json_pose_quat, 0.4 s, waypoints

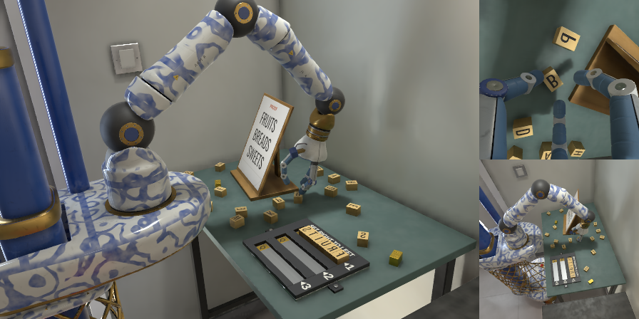R 493 1 56, -26 22 -94, 20 97 17, 44, tips 0 -30 147, 26 15 146, -27 16 146. Base. Camera -68 -804 523, 40 84 -36, 89 -46 -8
{"arm": {"position": [0.493, 0.001, 0.056], "rotation": [0.144, -0.086, -0.981, -0.098], "gripper": 0.044, "thumb": [0.000, -0.030, 0.147], "index": [0.026, 0.015, 0.146], "middle": [-0.027, 0.016, 0.146]}, "base": [0.000, 0.000, 0.000]}

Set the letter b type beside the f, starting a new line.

{"arm": {"position": [0.485, 0.008, 0.028], "thumb": [0.000, -0.031, 0.147], "index": [0.025, 0.015, 0.146]}}
